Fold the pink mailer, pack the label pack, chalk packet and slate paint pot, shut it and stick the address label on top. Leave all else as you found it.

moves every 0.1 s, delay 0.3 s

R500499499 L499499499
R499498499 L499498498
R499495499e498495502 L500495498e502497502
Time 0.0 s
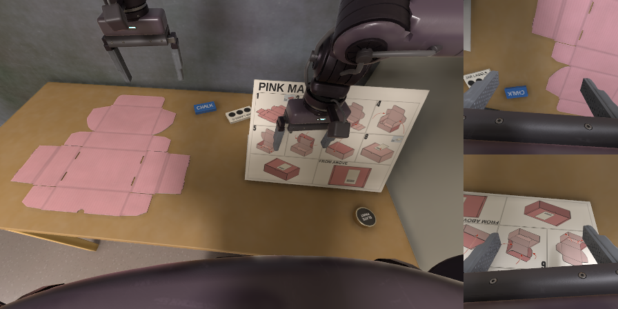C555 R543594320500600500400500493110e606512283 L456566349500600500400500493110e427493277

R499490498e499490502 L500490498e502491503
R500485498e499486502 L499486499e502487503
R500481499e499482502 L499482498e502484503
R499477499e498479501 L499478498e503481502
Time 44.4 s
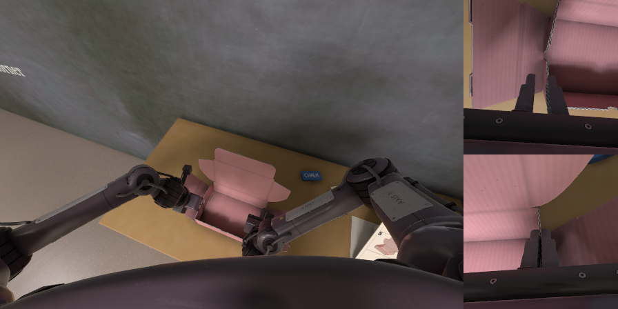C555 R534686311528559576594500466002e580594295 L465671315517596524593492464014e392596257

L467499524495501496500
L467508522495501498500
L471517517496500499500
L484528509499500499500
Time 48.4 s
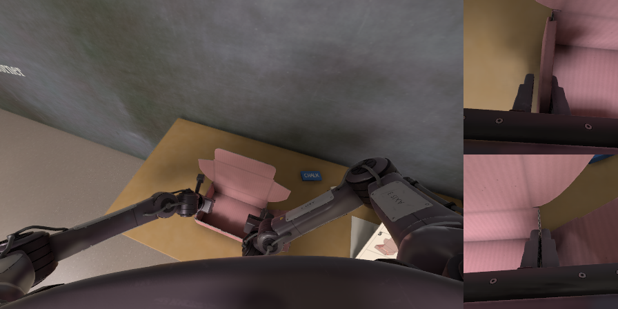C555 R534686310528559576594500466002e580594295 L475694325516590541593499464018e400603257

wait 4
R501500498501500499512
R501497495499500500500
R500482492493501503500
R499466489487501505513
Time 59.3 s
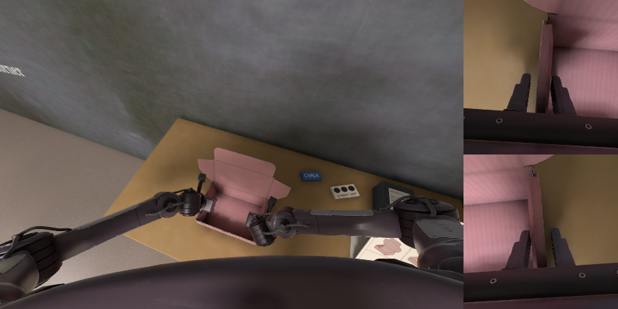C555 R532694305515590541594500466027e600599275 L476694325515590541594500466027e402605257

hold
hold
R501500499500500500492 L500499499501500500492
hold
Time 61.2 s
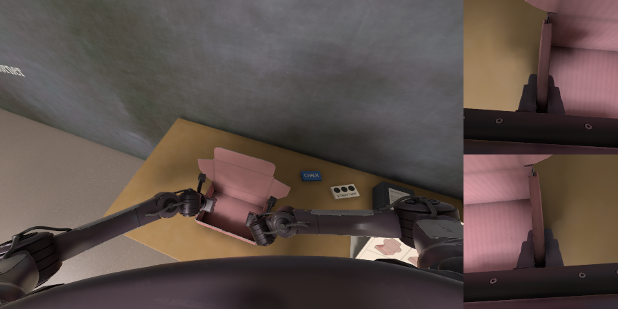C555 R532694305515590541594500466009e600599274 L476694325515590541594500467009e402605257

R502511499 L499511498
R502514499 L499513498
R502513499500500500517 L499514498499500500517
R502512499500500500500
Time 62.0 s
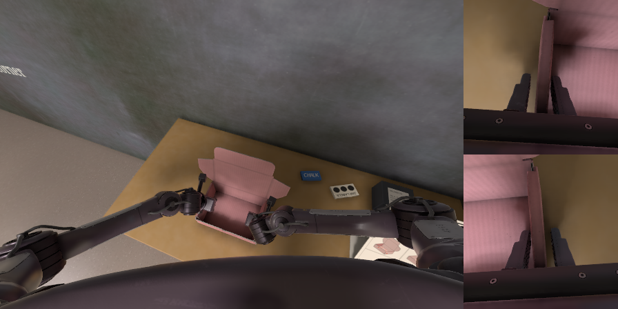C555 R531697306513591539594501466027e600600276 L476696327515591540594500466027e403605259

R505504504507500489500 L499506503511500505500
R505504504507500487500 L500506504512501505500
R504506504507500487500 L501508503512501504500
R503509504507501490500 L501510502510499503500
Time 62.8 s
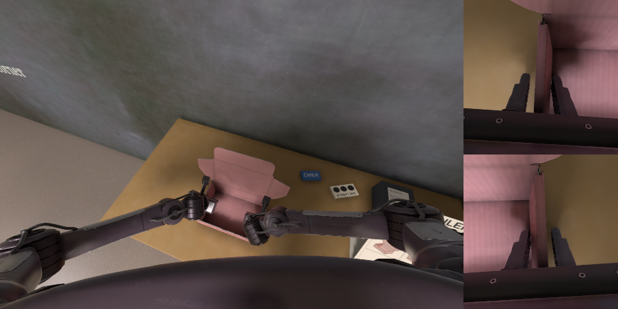C555 R532695307523588542595489469027e596603276 L475695329508587549593512464028e403605261

hold
R503515502 L501518500
R503516502 L501519500
R503517502 L501520500
hold
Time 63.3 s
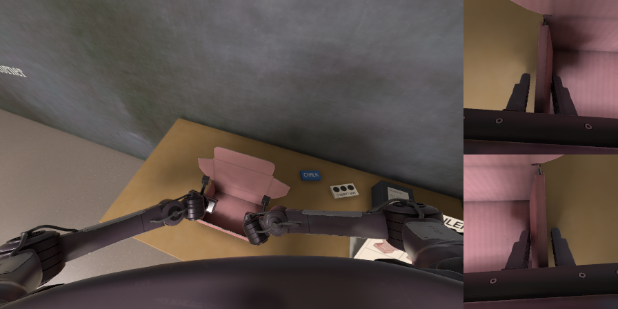C555 R532695308524587542595489470027e596603277 L475694329508586550593511465028e403605261

R504510502 L501514499
R504503503 L501507499
R504496503 L501500499
R503491503 L500494500
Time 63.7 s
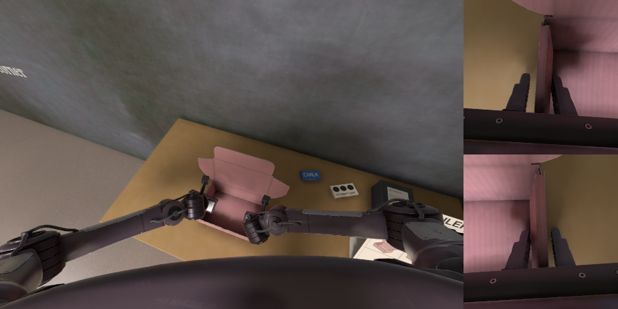C555 R532695308523588542595489470027e596603277 L475694330509586551593511466028e403605261

R502492501 L501494501
L501496499
hold
R501500499
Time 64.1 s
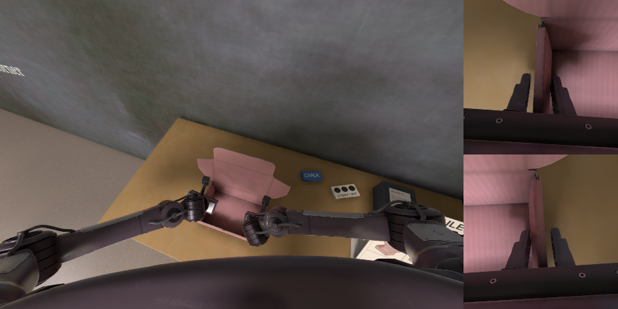C555 R533692306527586544594487467027e597603273 L476692327507586551593513465027e402604258

hold
hold
hold
hold
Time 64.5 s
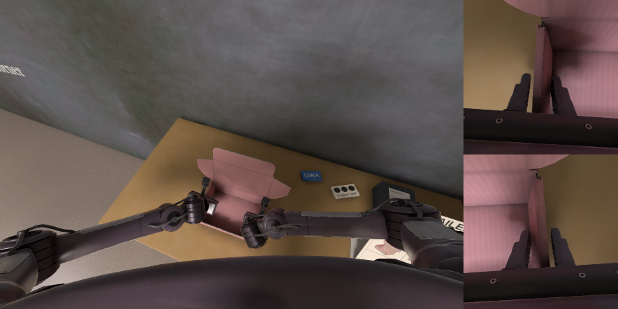C555 R533692306529584546593486467027e596603275 L476692327507584553593513466027e402604259

R500502498499500504496 L500502497496499498496
R499504498497500509493 L500504496492499495494
R499504498496499511500 L501504496491499494500
R499504499497499510500 L500504495491498494500
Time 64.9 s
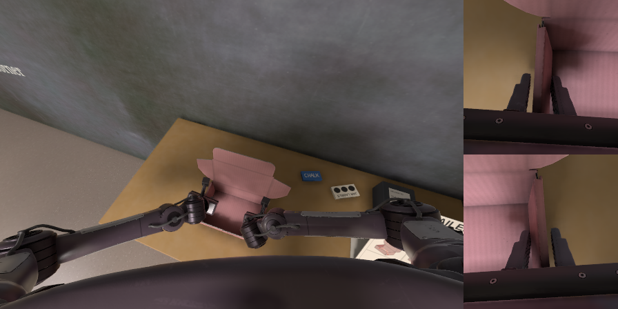C555 R533692306528585546593487467027e595603275 L476692327507585553593513466027e402604258

R499502499498500506500
L500501498498500499500
hold
R500500498500500500490 L499500499500500500489
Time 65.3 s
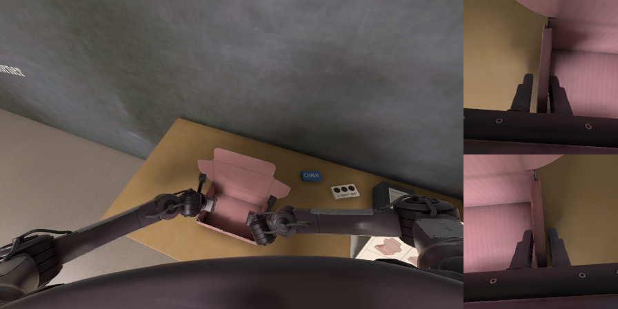C555 R532694306515590542595499468020e600599275 L476694326514590542595500468021e402605256

hold
hold
hold
hold
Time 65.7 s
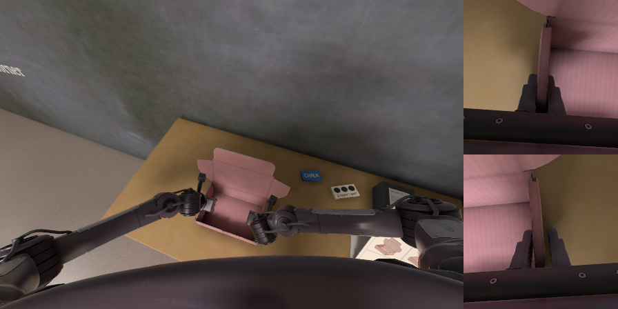C555 R532694306514590541595500467020e601599274 L476694325515590541595500467010e402605256

hold
R500500499500500500490 L500500500500500500490
hold
hold
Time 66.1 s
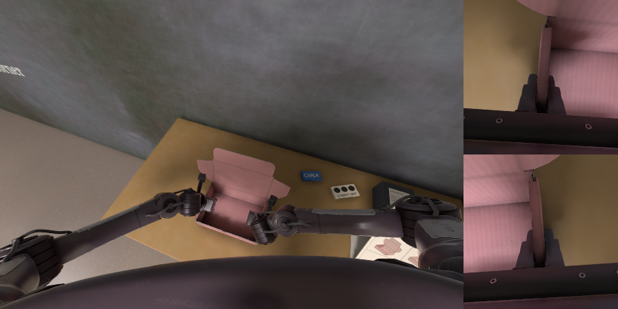C555 R532694306514590541595500468010e601599275 L476694325514590541595500467010e402605256

R501500499
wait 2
R501503500501500500507 L499502500501500500507
R501505500502500499500 L499505500502500500500
R502507500503500498500 L499507500503500500500
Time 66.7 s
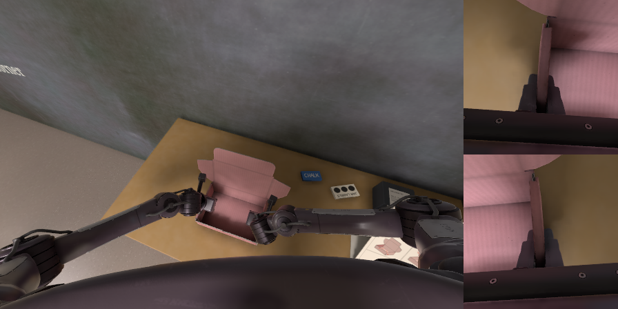C555 R532694306514590541595500467009e601599275 L476694326514590541595500468009e402606256

R502509501503500497500 L499509501504500501500
R503510501503500495500 L499511502506500502500
R503510502503500494500 L499512503508500503500
R504510503504500492500 L499512503509500504500
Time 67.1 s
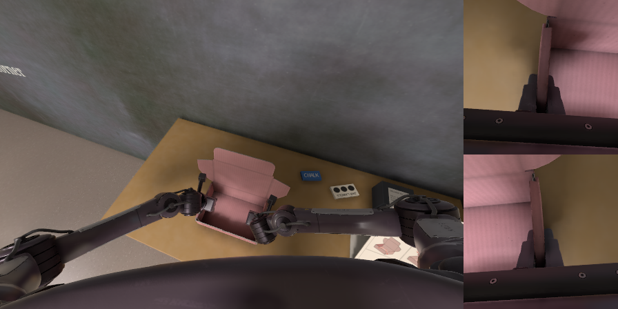C555 R532694307515590542595500467009e600599276 L476694327514590542595500468009e402606258

R504510503505500490500 L499512503509500504507
R504512503504501490507 L499513503508499504500
R504513503 L499514502507499504500
L499515502
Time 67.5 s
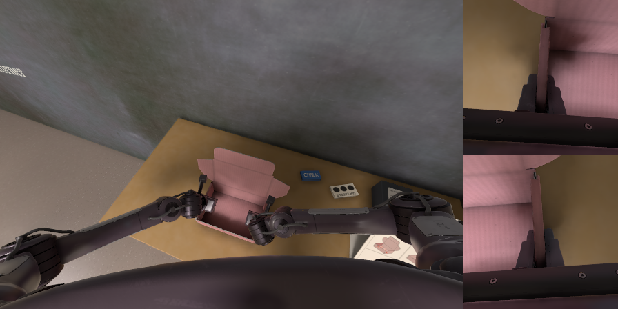C555 R532695308517588544595497469010e598599279 L476694328513588547594504466010e402606259

L499515501505499504507
R504513502504502493507
hold
hold
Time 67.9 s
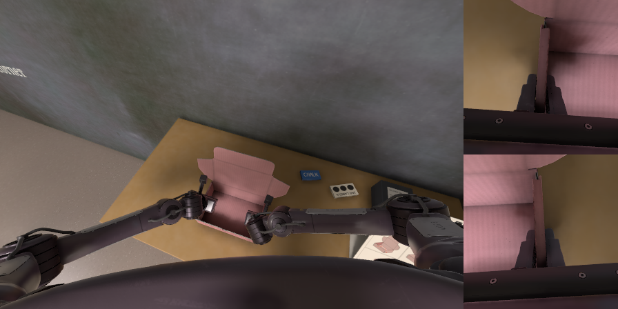C555 R532695309519588544595494470011e598601279 L476694330512586549594505467011e402606260

R503513503
hold
hold
hold
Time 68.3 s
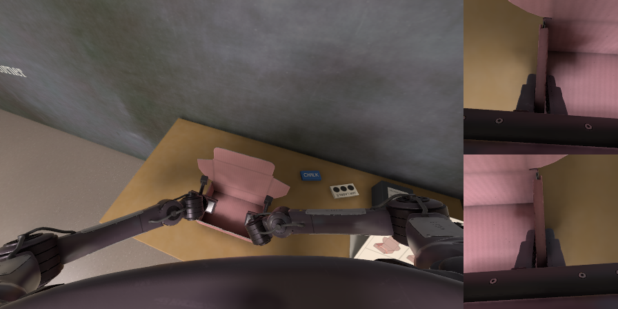C555 R533695308520587544595493470012e597601278 L476694329511586549594507466012e402606259

hold
hold
hold
hold
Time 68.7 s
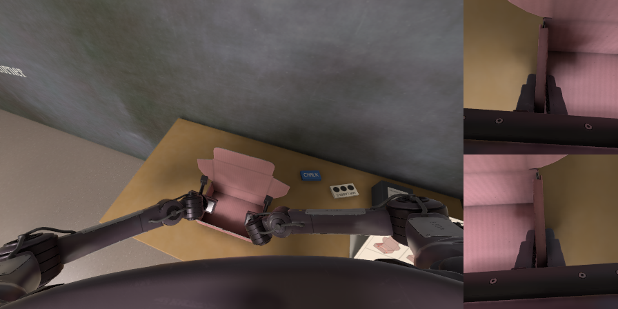C555 R532695309520587544595493470012e597601279 L476694329511586549594507466012e402606260

hold
hold
R503510503504502494509 L500516501505498503509
R504508502 L500517501505498504500
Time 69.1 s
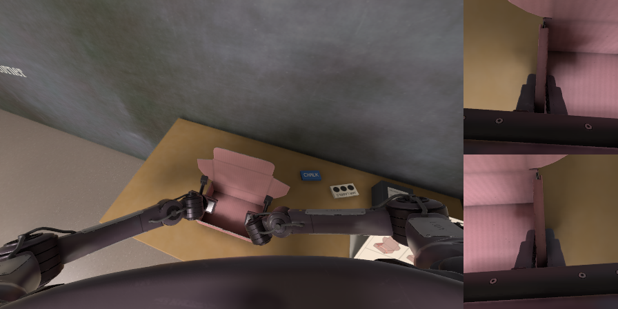C555 R532695308520587544595493470012e597601278 L476694329511586549594507466012e402606260

R504506502 L500519501506499504500
R503504502 L499521499506500506500
R503503502 L498522498505500507509
R502503502504501495509 L498523497505500506509
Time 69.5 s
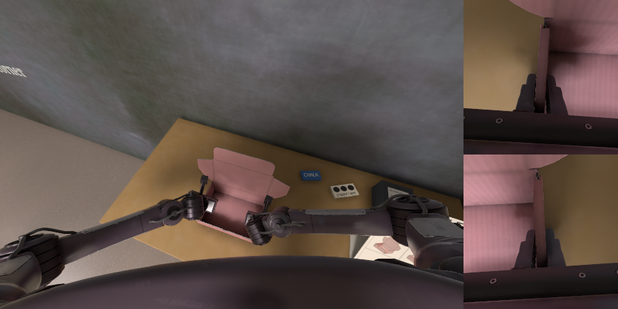C555 R533695309521587544595493469012e598601278 L476694329511586550594507468013e403606259

hold
L499522498504499503509
hold
hold
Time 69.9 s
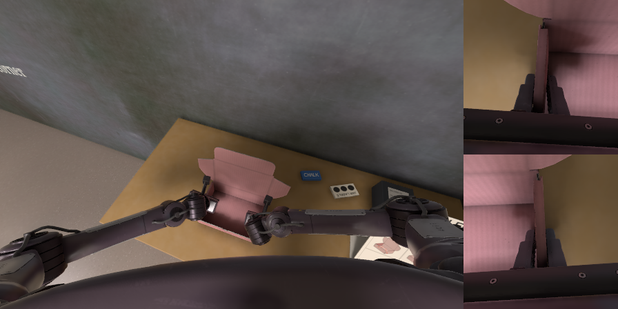C555 R533695308522587544595492469013e597601277 L476694329507585551594512467016e404606260

L499522498504499501509
hold
hold
hold
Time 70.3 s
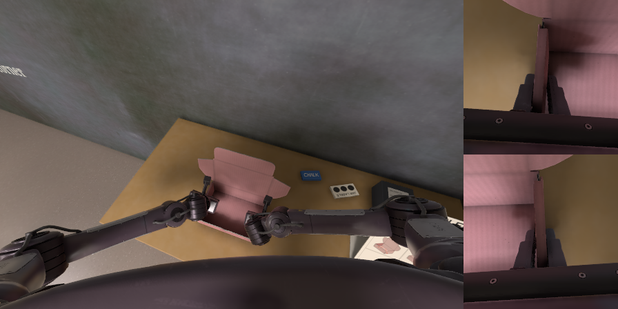C555 R533695308522587545595491469013e597601278 L476695329506586551593513467017e404606260

hold
hold
hold
hold
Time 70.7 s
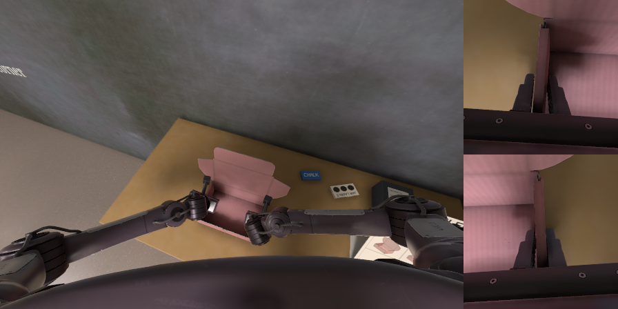C555 R533694309522587545595491469013e597601278 L476695330506586551594513468018e404606260

hold
hold
hold
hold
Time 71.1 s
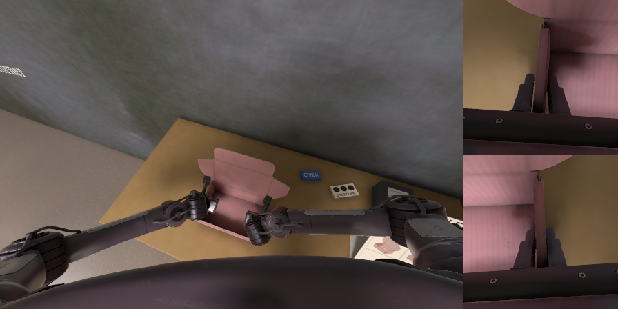C555 R533694309522587545595491469013e597601278 L476695330506586551594513468018e404606260

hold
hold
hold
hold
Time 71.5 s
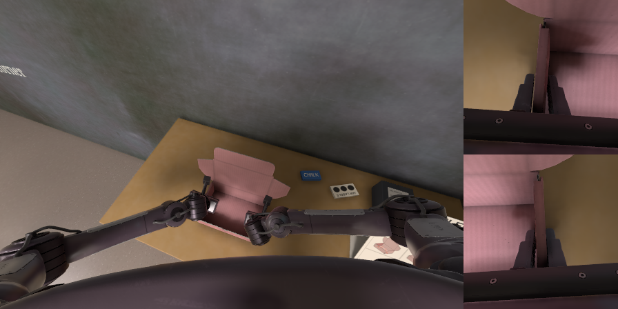C555 R533694308522587545595491469013e597601278 L476695330506586551594513468018e404606260

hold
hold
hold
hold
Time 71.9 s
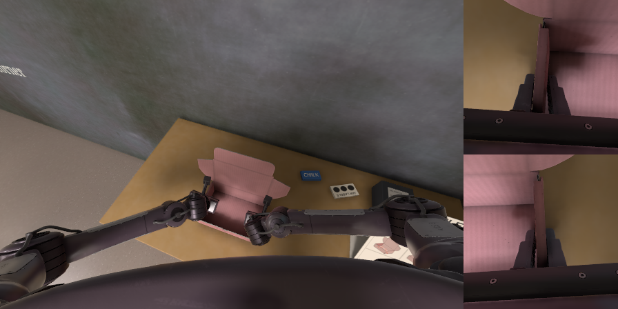C555 R533695308522587545595491469013e597601278 L476695329506586551594513467017e404606260

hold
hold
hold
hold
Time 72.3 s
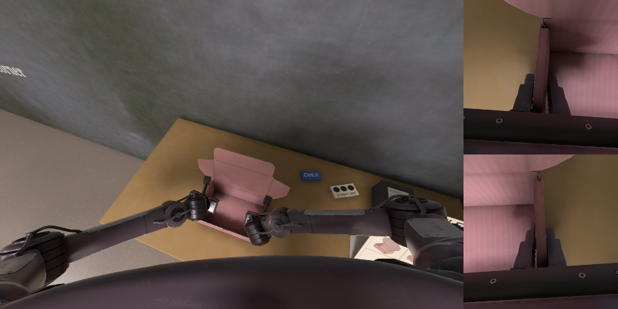C555 R533694308522586545595491469013e597601278 L476695329506586551594513467017e404606260

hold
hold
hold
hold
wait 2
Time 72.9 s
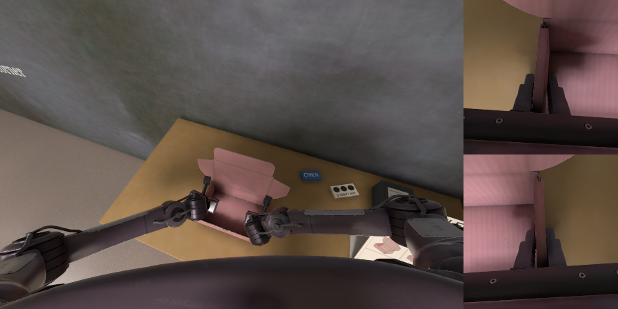C555 R533694308522586545595491469013e597601278 L476695329506586551594513467017e404606260

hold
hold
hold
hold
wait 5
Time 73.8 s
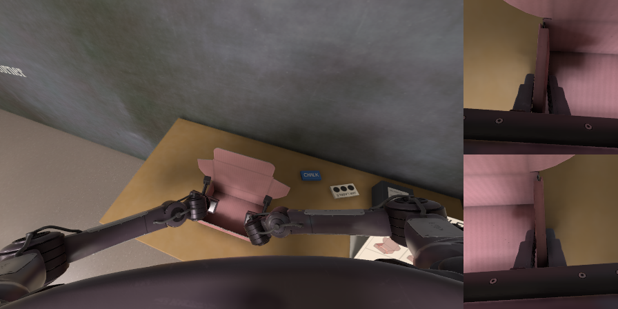C555 R533694308523586545595491469013e597601278 L476695329506586551594513467017e404606260

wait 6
L500520498505500501509
hold
hold
hold
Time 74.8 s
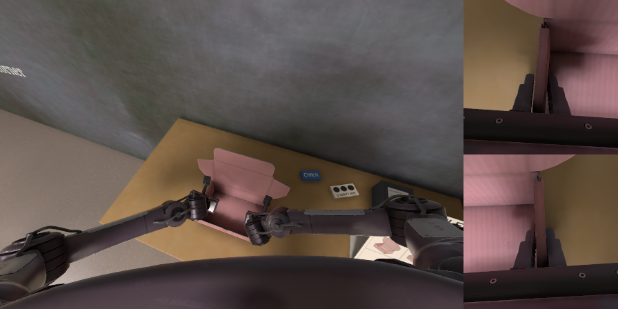C555 R533694309523586545595491469013e597601278 L476695330505586551594513468018e404607260

L500520497504501502500
L500521497504501502509
hold
hold
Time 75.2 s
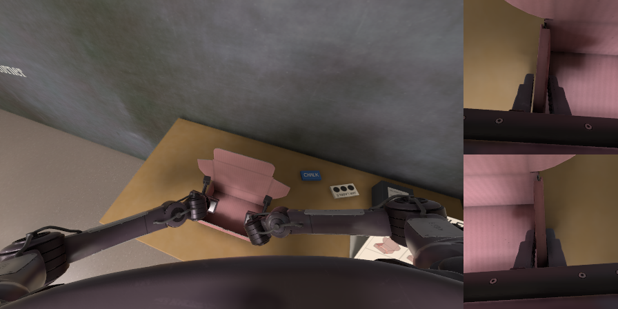C555 R533695308523586545595491469013e597601278 L476695330505586551594513468019e404607260

hold
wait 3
R503507502503502496500 L501516499504501499500
R503510502503502495500 L501512500504501498500
R503513502502502494500 L501507501504500497500
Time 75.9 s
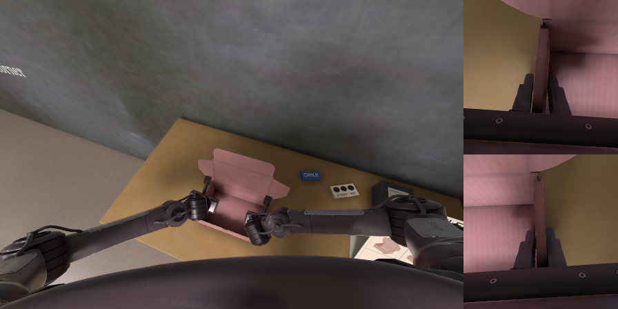C555 R533694308523586545595491469013e597601278 L476695329504586551593514468019e405607260

R503515502502502494509 L501503501504500496500
R504517502502502493500 L501503501504500496497
R504518502 L501503501503500497496
R504518502504503493509
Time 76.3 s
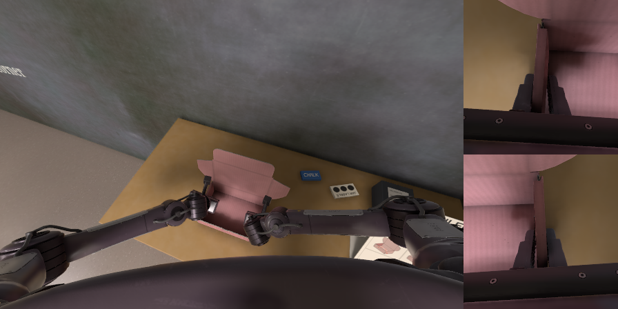C555 R533695308523586545595490469014e596602277 L476695329505586550593513467018e404606260

L500504500
R504517503505503494509
hold
hold
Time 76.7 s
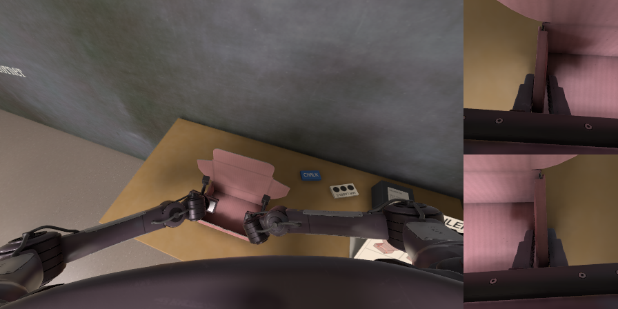C555 R533695308524587542595488471016e596603276 L476694330508585552594511467018e403606260

hold
R503509503 L500503500
R503502504507504496500 L500501500
R503496504508504498500 L500498499
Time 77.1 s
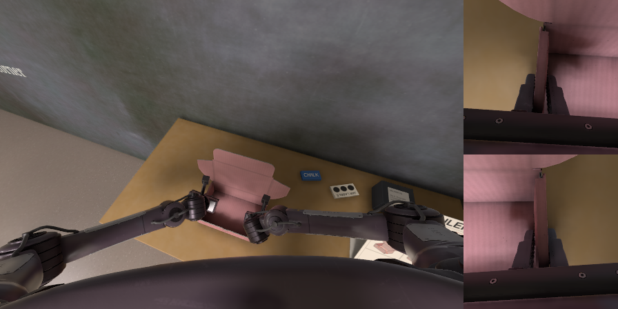C555 R533696308524588542595487471016e596604275 L476694330508585552594510468015e403606260

R502491503507503499500 L500495499
R502493501
hold
hold
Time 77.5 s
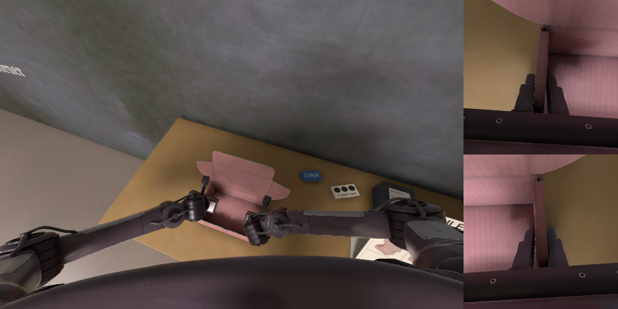C555 R533693307525586545594489468016e597602275 L477693328509585552594510468015e403605258

hold
R500500499
hold
R500500500500500500510 L500500500500500500510
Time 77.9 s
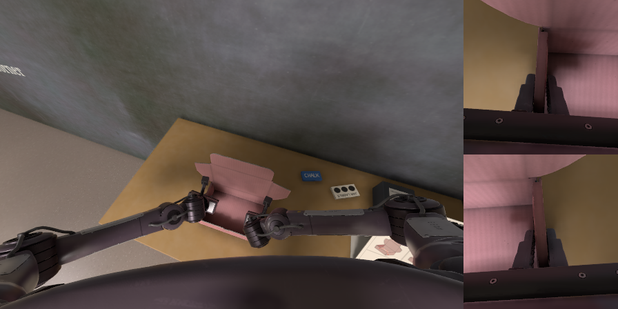C555 R534692307526584547594489467015e597601276 L477692328509584553594510467015e402605258

R501500501500499500509 L500499499500499501500
R500491498498499502513 L499490495497498501514
R498474492495500505500 L498474489493499500500
R499465488493500507500 L496464489490499499500
R504468487493501508500 L492466493489499498500
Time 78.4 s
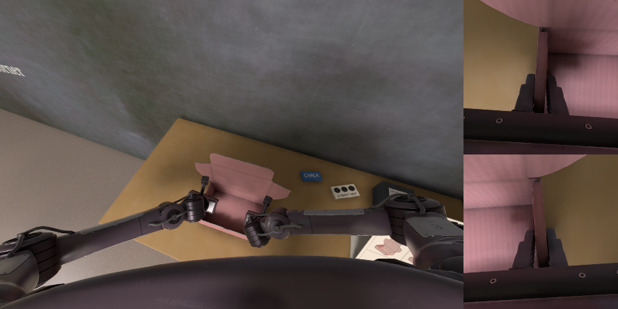C555 R534692308525585547594490468015e597601277 L476692328509585553594510468015e402605258

R509472488494502508506 L487471497489499498500
R521480489496503506500e516495461 L477477505489500499500
R535489488498504503511e525479477 L466484514491500501497e504499507
R543496493499507502500e526474483 L461489519492500502496
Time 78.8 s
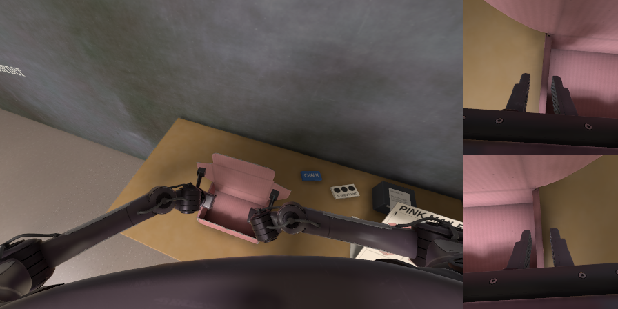C555 R534679304517591538595496468024e605603260 L474679324510591541595504468029e399605253

R545500499499510502506e521477484 L460490519493500502500
R545502506499512501500e513484487 L459489520494500502500
R543503512498514502506e507490491 L460490519494500502500
R542504516498516502500 L472493513495500502500e497487517
